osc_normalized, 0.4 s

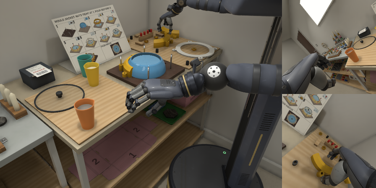R 360 -557 916, 0 0 -100, 83 -56 0, 64, tips 15 7 124, 24 86 126, 6 86 126, -10 40 66, -21 40 59. L 374 354 992, 50 7 -87, -86 -11 -50, 44, tips 15 -18 124, 21 -76 125, 4 -77 125, -12 -77 121, -27 -78 109. Base. Camera 291 866 1396, 13 -82 -56, -99 -15 -1

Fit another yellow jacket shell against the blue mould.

[-0.039, -0.084, -0.088, 0.005, -0.004, -0.036, -0.33, 0.000, 0.000, 0.000, 0.000, 0.000, 0.000, 0.000, 0.000, 0.000, 0.000, 0.000, 0.000, 0.000, 0.000, 0.000, 0.000, 0.000, 0.000, 0.000, 0.000, 0.000, 0.09, 0.000, 0.000, 0.000, 0.000, 0.000, 0.000, 0.000, 0.000, 0.000, 0.000, 0.000, 0.000, 0.000, 0.000, 0.000, 0.000, 0.000, 0.000]
